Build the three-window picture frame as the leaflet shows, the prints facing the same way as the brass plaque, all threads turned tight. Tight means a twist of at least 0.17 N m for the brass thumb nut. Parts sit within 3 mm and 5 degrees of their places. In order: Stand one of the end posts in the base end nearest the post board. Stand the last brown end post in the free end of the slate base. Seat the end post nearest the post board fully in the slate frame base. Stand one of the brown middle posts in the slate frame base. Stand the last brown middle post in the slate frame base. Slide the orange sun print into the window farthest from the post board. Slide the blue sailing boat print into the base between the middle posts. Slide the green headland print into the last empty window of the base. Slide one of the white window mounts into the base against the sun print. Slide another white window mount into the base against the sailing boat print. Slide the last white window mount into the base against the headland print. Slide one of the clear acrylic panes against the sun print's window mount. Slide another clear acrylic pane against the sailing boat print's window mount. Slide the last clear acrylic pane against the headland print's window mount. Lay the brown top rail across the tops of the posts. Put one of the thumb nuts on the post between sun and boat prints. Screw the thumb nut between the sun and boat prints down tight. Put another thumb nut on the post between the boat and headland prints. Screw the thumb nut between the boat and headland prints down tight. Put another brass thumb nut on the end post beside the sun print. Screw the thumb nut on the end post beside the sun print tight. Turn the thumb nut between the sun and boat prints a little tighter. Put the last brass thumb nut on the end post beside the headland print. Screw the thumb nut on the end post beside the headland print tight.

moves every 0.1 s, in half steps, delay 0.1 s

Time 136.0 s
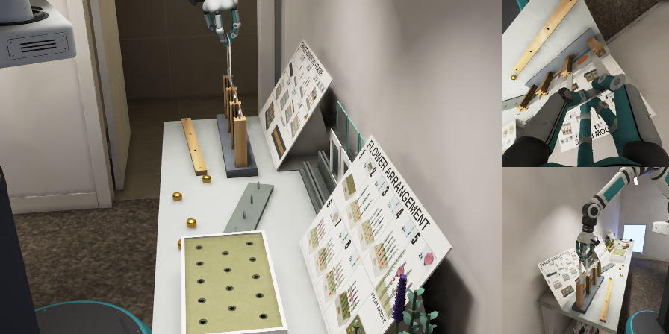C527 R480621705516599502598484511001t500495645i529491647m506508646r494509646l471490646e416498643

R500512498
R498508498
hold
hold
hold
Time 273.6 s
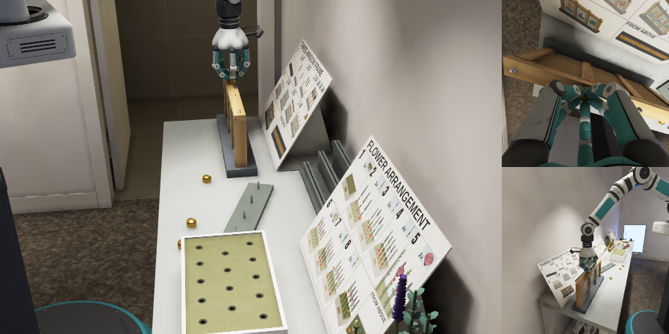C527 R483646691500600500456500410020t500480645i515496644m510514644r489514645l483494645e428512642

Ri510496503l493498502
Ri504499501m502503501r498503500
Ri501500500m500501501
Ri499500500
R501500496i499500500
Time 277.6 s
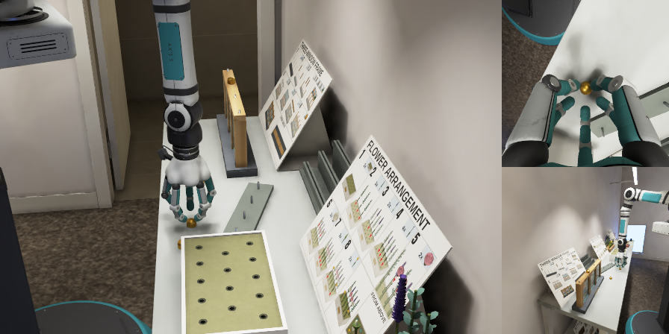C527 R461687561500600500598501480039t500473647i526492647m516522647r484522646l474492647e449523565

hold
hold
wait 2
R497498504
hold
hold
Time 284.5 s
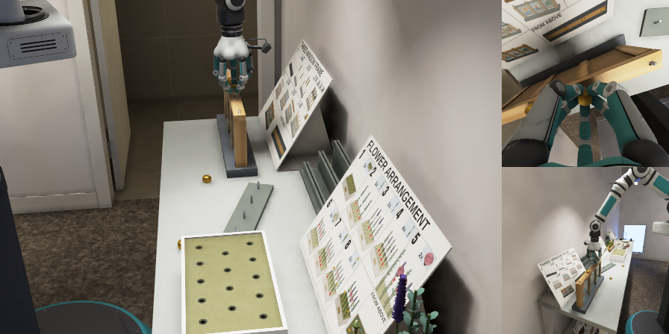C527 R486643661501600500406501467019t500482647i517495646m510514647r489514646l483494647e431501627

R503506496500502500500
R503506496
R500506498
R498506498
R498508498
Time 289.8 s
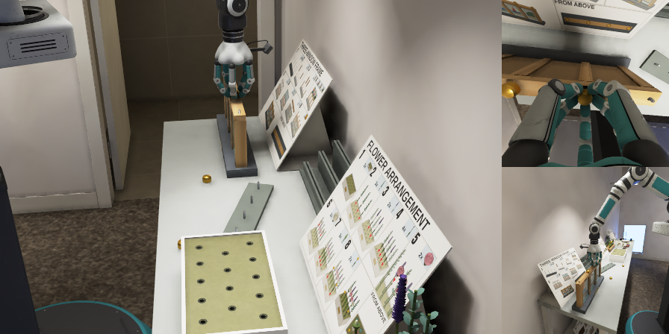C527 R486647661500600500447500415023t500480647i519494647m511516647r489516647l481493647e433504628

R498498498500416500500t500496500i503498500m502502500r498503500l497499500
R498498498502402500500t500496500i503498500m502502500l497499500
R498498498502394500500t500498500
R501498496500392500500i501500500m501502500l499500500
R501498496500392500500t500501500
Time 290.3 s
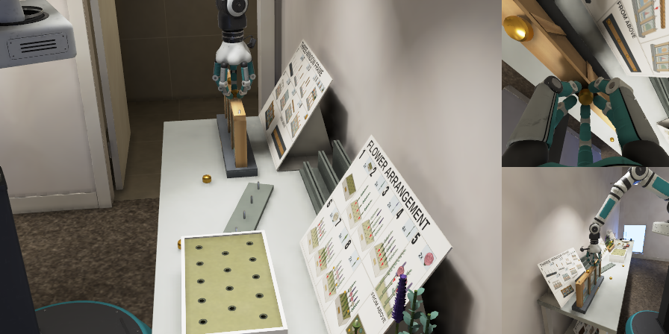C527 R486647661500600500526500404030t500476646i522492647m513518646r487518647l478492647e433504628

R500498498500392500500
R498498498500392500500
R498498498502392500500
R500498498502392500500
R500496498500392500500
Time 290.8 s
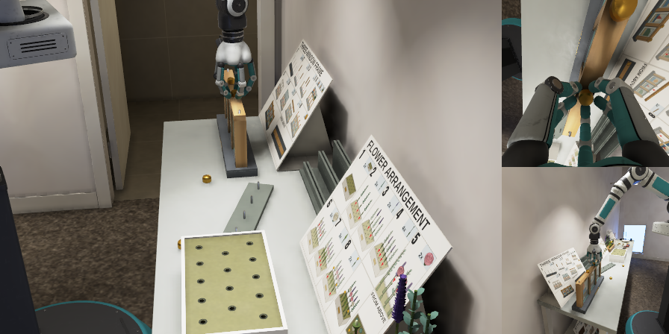C527 R486647661500600500595500470030t500477646i522493647m513519647r487519647l478492647e433504628

R498498498500392500500
R498498498500392500500
R499498496500392500500
R500498498500392500500
R500498498500392500500
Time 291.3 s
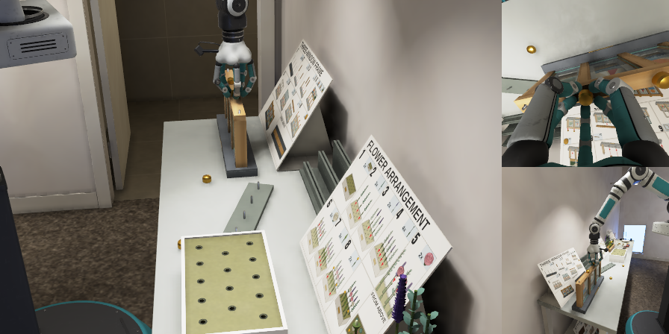C527 R486647661500600500570500571030t500477646i522493647m513519647r487519647l478492647e433504628

R498498498500392500500
R498498498500392500500
R498498498500392500500
R498498498500392500500
R499498496502392500500
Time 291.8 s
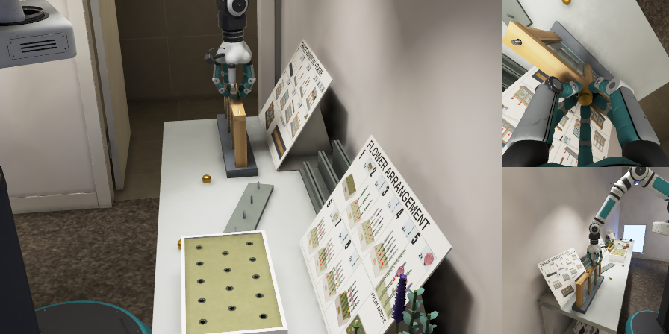C527 R486647661500600500478500597030t500477646i522493647m513519647r487519647l478492647e433504628

R501498496502392500500
R501498496500392500500
R498498498500392500500
R498498500500392500500
R498498498500392500500
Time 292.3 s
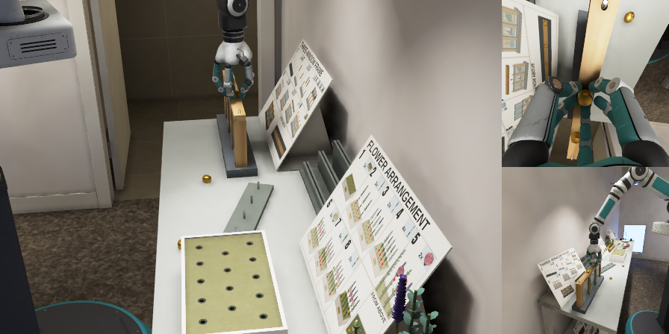C527 R486647661500600500410500543030t500477646i522493647m513519647r487519647l478492647e433504628

R498498498500392500500
R498498498502400500500
R500498498502428500500
R501498496500458498500
R499498496500482498500
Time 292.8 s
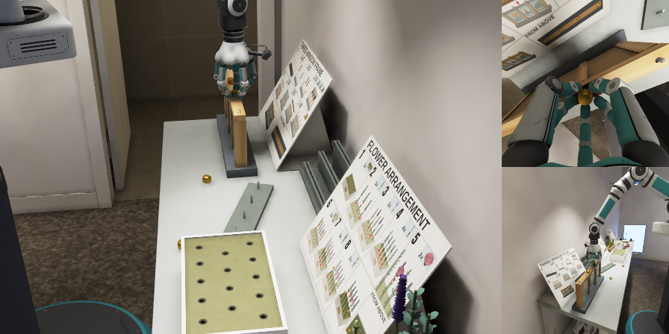C527 R486647661500600500405500469030t500477646i522493647m513519647r487519647l478492647e433504628

hold
hold
R500498498500502500500i499501500m500499500r501499500l501501500
R500498498500506500500t500504500i496502500m498497500r503496500l505502500
R498498498500516500500t500505500i495502500m497496500r503495500
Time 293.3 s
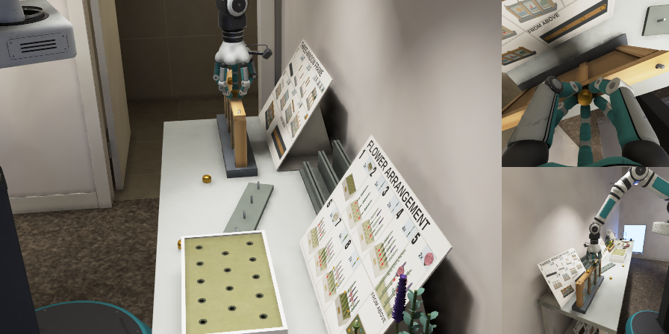C527 R486647661500600500405500470028t500478646i521493647m513518647r487517647l480493647e433504628

R498498498500530500500t500505500i495502500m497496500r504495500l506502500
R498498498500552500500i494502500m497496500r501499499l501501499
R499498496500572500500t500501499i498501499m499499499r502497498l503501498
R499498496500590500500t500505497i492503495m495494496r505492495l509502495
R498498498500602500500t500509496i488504493m493491494r508487493l514503493
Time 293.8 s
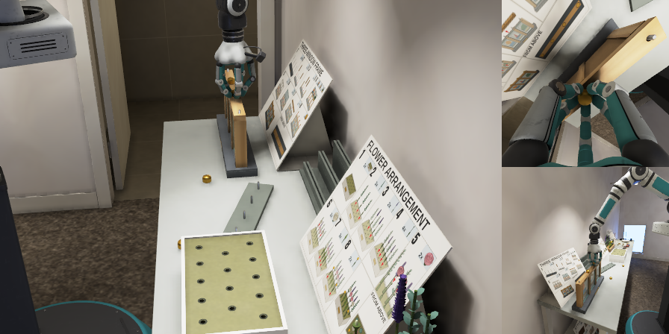C527 R486647661500600500403500523021t500481647i517494647m511514647r489516647l482495647e433504628

R498498498500608500500t500511494i485506491m490488491r510484490l518504490
R500498498500608500500m490489492
R501496496500608500500l517503491
R501496496500608500500
R498496498500608500500t500510495
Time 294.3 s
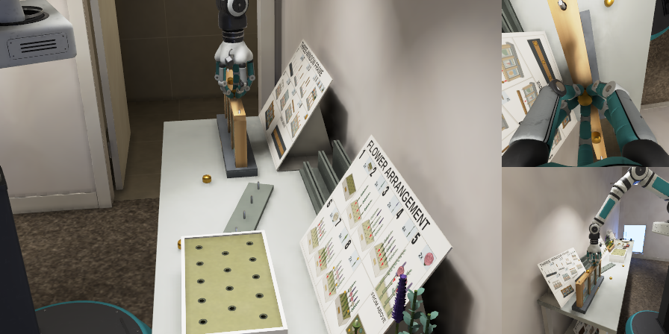C527 R486647661500600500466500594019t500482646i516495647m511514646r490515647l483495647e433504628

R499496496500608500500
R499496496500610500500
R499496496500610500500
R499496496500608500500
R499496496500608500500
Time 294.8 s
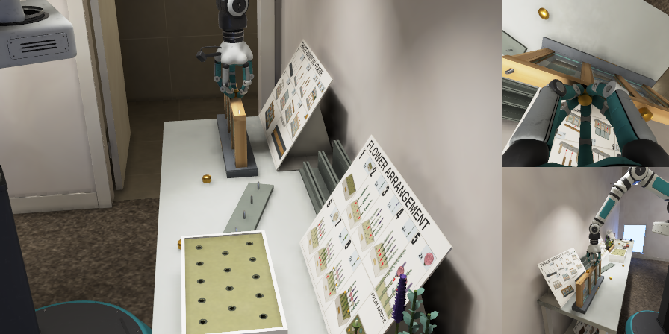C527 R486647661500600500561500579019t500482646i516495647m511514646r490515647l483495647e433504628

R499496496500608500500
R499496496500608500500m489490492r509485491l517502491
R499496496500608500500
R499496496500608500500
R499496496500608500500
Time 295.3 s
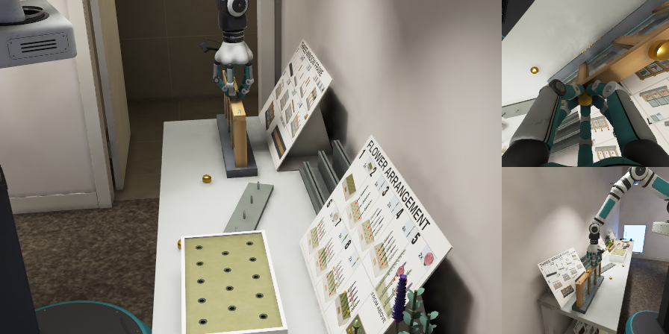C527 R486647661500600500600500491019t500482646i516495647m511514646r490514647l483495647e433504628

R499496496500608500500
R499496496500608500500
R499496496500608500500
R497496495500608500500
R497496495500608500500
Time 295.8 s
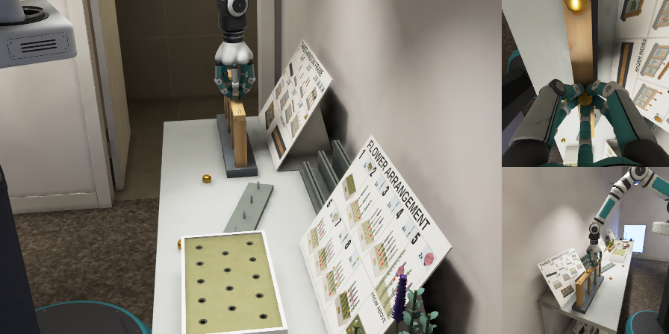C527 R486647661500600500547500412019t500482646i516495647m511514646r490514647l483495647e433504628

R499496496500608500500
R498496498500610500500i486506491m489491492r508485491l517501491
R498496498500610500500
R498496498500608500500
R498496498500588500500
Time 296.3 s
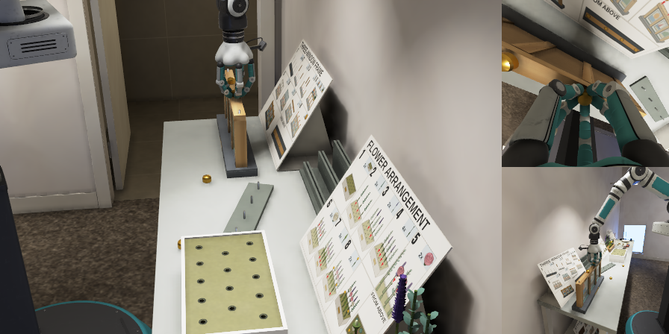C527 R486647661500600500443500418019t500482646i516495646m509514646r489513647l483493647e433504628

R498496498500560500500r510486491l517503492
R498496498500534500500
Ri486504492m491490493r511487491l517504491
hold
hold
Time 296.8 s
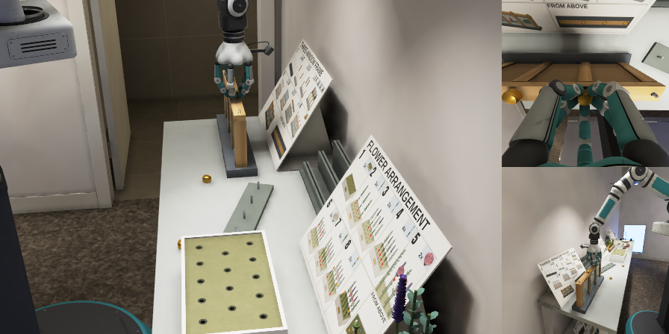C527 R486647661499600500427500432019t500482646i516496646m509514646r489514647l483493647e433504628

hold
Ri485503492l516505491
R498494498
R496494497
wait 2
R496494497500498500500t500508496i489502494m494493495r508491494l512504494
R498494498500494500500t500502499i497501499m498498499r502497499l504501499
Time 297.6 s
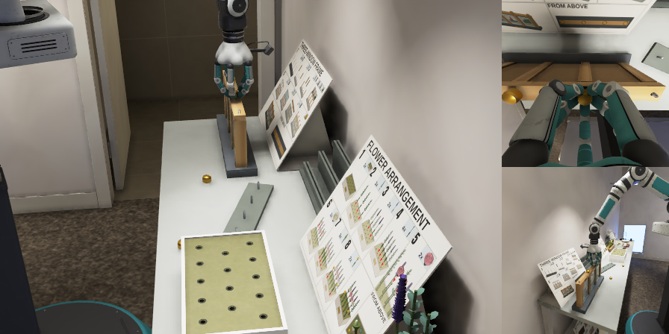C527 R486647661500600500428500431020t500481647i517495647m510514646r489514647l483494647e433504628

R498494498500484500500t500499500i501500500m500501500r499500500l499500500
R498494498500470500500r499500500
R498496498500448500500i500500499m500501499r500501499l499500499
R498498498500428500500t500499499i500499499r500501499
R498498498500410500500t500497499i502498499m502502499r498503499l497499499
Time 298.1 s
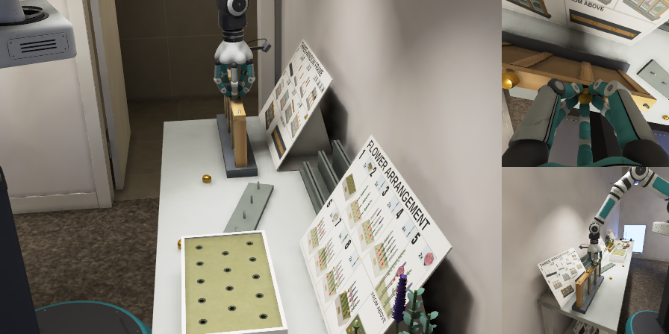C527 R486647661500600500466499406024t500479646i519495647m510516646r488515647l481493647e432503628

R498498498500398500500t500496499i502498499m503503500r498503500l497499500
R498498498502394500500t500498500m502502500
R498498498502392500500t500500501i501500500
R501498496500392500500r500501500l499500500
R500498498500392500500m501500501
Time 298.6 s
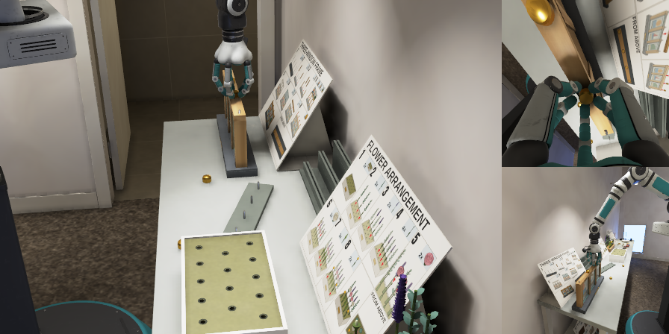C527 R486647661500600500559500420029t500477647i521493646m513519646r486518647l478492647e432503628

R498498498500392500500
R498498498502392500500
R498498498502392500500
R501498496500392500500l500501500
R499498496500392500500
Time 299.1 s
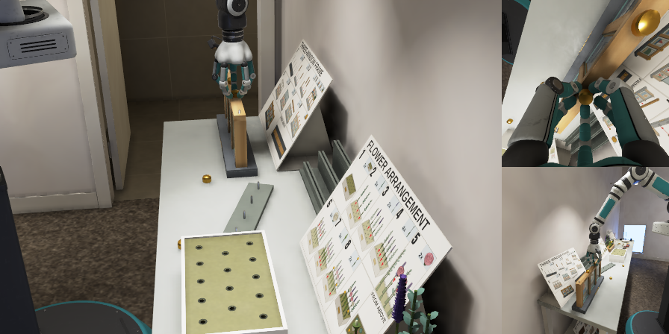C527 R486647661500600500600500497030t500477647i521493646m514519647r486518647l478492647e432503628

R498498498500392500500
R498498498500392500500
R500498498500392500500
R498498498500392500500
R498498498500392500500
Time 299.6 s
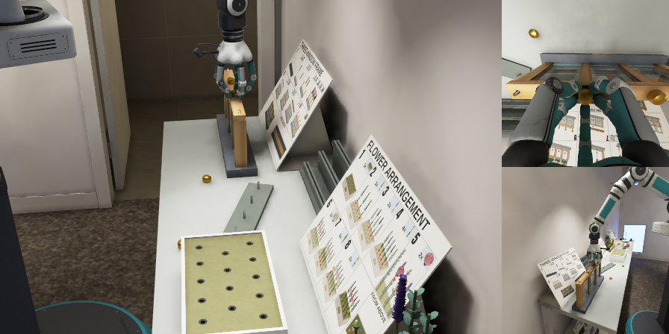C527 R486647661500600500548500587030t500477647i521493646m514519647r486518647l478493647e432503628

R498498498500392500500
R500498498500392500500
R500498498502392500500
R499498496502392500500
R499498496500392500500
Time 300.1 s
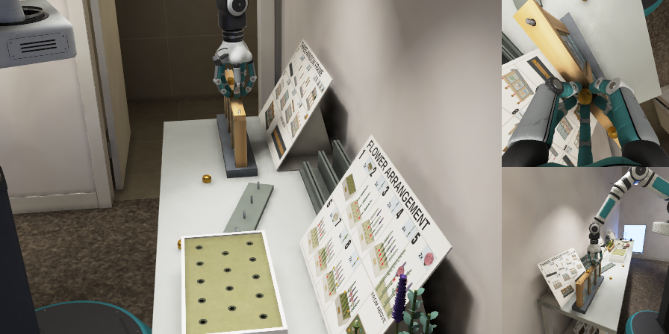C527 R486647661500600500462500592030t500477647i521493646m514519647r486518647l478493647e433503628

R498498498500392500500
R498498498500392500500
R498498498500392500500
R500498498500392500500
R500498498502392500500
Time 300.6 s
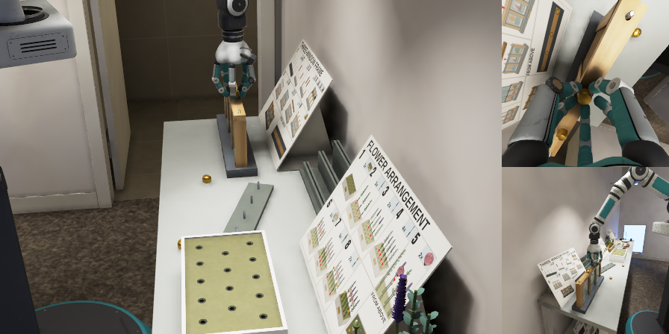C527 R486647661499600499400499508030t500477647i521493646m514519647r486518647l478493647e432504628

R498498498502410500500
R499498496500440500500
R498498498500468498500
hold
R498498498500498500500
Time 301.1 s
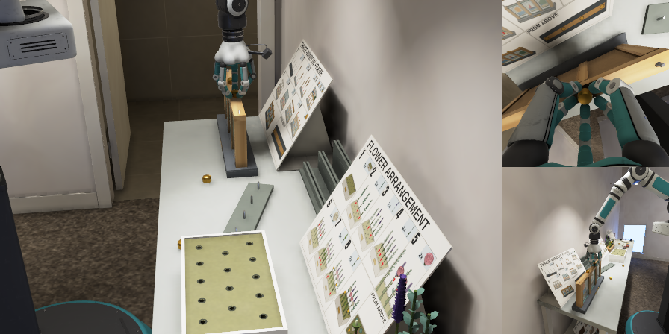C527 R486647661500600500405500469030t500477647i521493646m514519647r486518647l478493647e432503628

hold
Rt500501500r501500500l501500500
Rt500504500i497501501m498497500r503497500l504501500
R501498496500504500500t500506500i496501501m497496500r504496500l506502500
R501498496500512500500t500506500i495501500m497495500r503495500l506502500
R498498498502524500500t500500499i494502499m497495499r503495499l506502499
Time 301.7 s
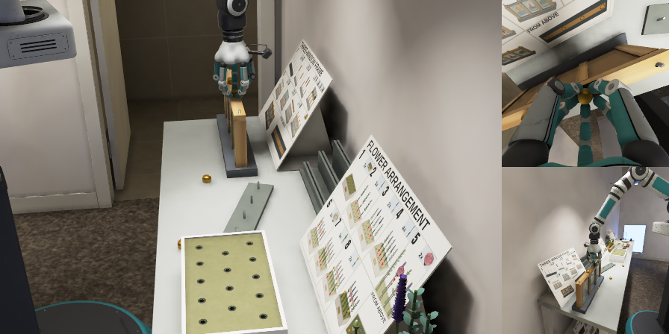C527 R486647661500600499404500471023t500481647i519494647m512516647r489516647l481494647e432504628

R498498498502542500500t500501499i498501499m499499499r501498499l503500499
R499498496500564500500t500507497i492503496m495495496r504494496l508502496
R499498496500584500500t500511495i488504493m493492494r507490494l512503493
R498498498500598500500t500511495i488504493m492491494r508489493l514503492
R498496498500606500500t500512494i486505492m491489493r509488492l515504491
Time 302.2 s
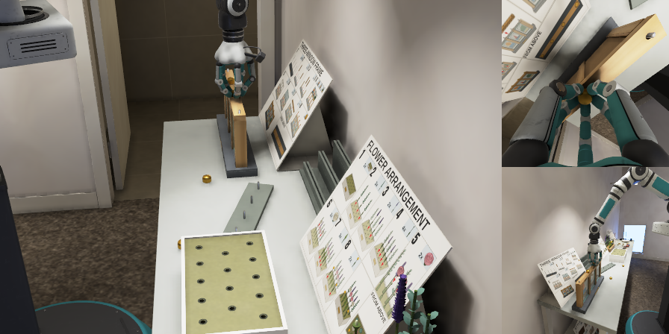C527 R486647661500600500403500526020t500482647i517494647m511514646r490515647l483495647e433503628

R498496498500608500500t500513494i485505492m490488492r509486491l517504491
R498496498500608500500t500512494i485505491
R499496496500608502500
R499496496500608502500r510487491
R498496498500608500500
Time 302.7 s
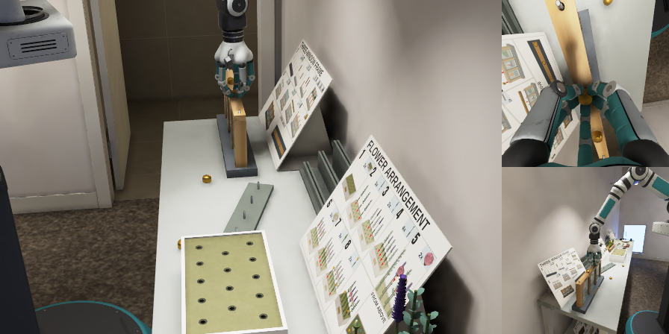C527 R486647661499600500469500595019t500482647i517495646m510514646r489514647l483496647e433504628

R498496498500608500500
R498496498500608500500
R499496496500608500500
R499496496500608500500
R498496498500610500500
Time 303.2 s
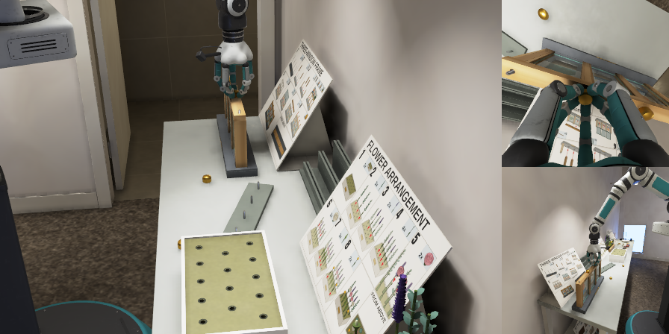C527 R486647661500600500563500578019t500483647i517495647m511514646r490515647l483496647e432504628

R498496498500610500500r509486491l516502491
R498496498502608500500
R499496496502608500500
R499496496500608500500
R498496498500608500500
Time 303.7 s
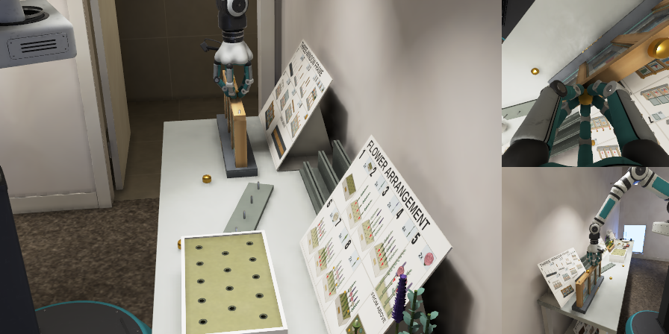C527 R486647661500600500599500489019t500483647i517495647m511514646r490514647l484495647e433504628

R498496498500608500500
R499496496500608500500
R498496498500608500500
R499496496500608500500
R499494496500608500500
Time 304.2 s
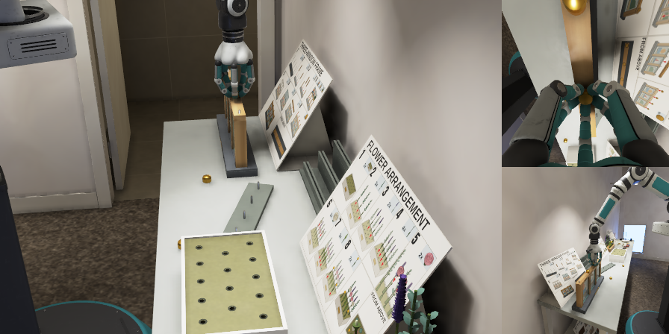C527 R486647661500600500544500410019t500482647i517495647m511514646r490514647l484495647e433504628

R499494496500608500500
R499496496500608500500
R499494496500608500500i484503491r510488491l516504491
R499494496500600500500
R499496496500572500500
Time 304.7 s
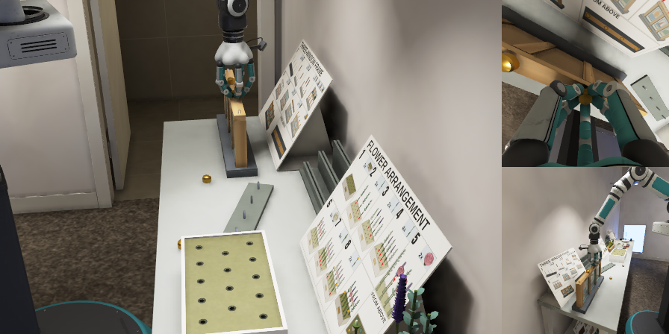C527 R486647661499600500449500414019t500482647i517494647m511514646r490514647l484495647e433504628

R499494496500542500500
R499494496500518500500
hold
hold
Rt500508496i490503495m493493495r506492495l511502494
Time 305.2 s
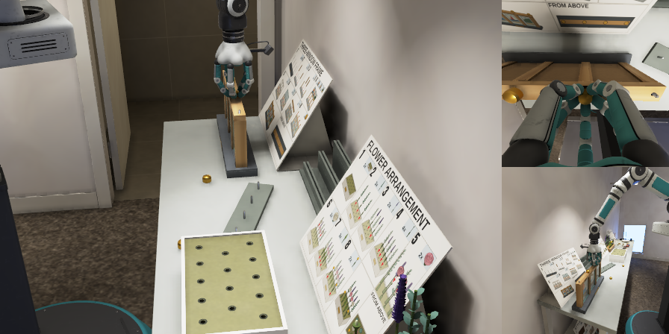C527 R486647661499600500427500431019t500482647i517494647m511514646r490514647l484495647e433504628

R499494496500494500500t500502499i497501499m498498499r502498499l503501499
R499494496500482500500t500499500i501500500m500501500r500501500l499500500
R499496496500468500500m501501500
R498496498500448500500t500500499i500500499r500501499l500500499
R500498498500428498500t500500499i501499499l500500499
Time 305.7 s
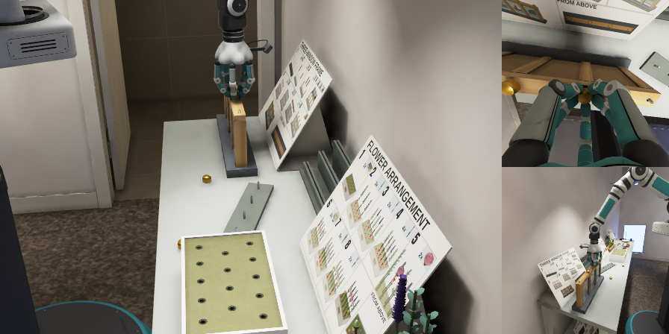C527 R486647661499600500445500416023t500480648i519494647m511515647r489516647l481494648e433503628

R500498498500408498500t500497499i503498499m502503499r498503499l497500499
R498498498500398500500t500496500i504498500m502503500r497503500l496499499
R498498498500394500500i502499500
R498498498500392500500t500499500
R498498498500392500500t500501500
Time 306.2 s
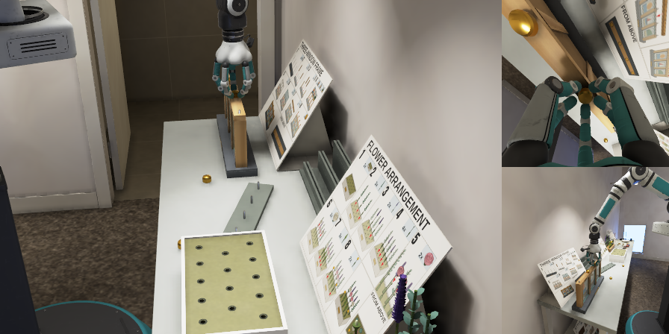C527 R486647661500600500534500406030t500476647i522492646m513518647r486519646l478493646e432503628

R500498498500392500500l501500500
R501498496502392500500i500501500l501500500
R499498496502392500500
R498498498500392500500
R498498498500392500500
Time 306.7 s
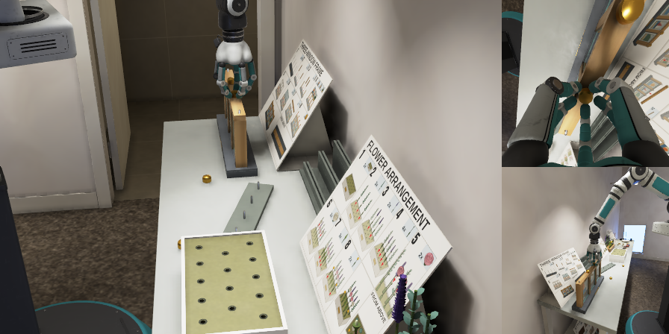C527 R486647661500600500597500477030t500477647i522493646m514518647r486519647l478493646e432503628

R498498498500392500500
R498498498500392500500
R500498498500392500500
R500498498500392500500
R499498496500392500500
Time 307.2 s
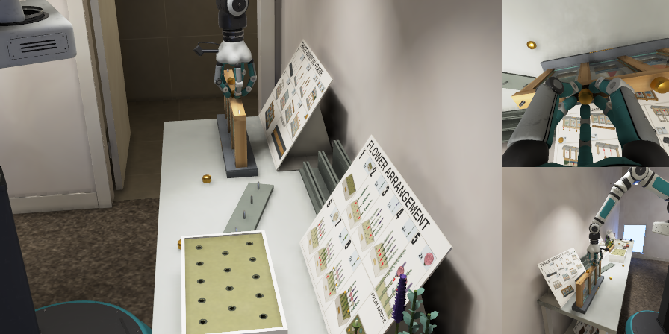C527 R486647661500600500572500570030t500477647i522493646m514518647r486519647l478493646e433504628

R498498498502392500500
R500498498502392500500
R500498498500392500500
R498498498500392498500
R498498498500392498500
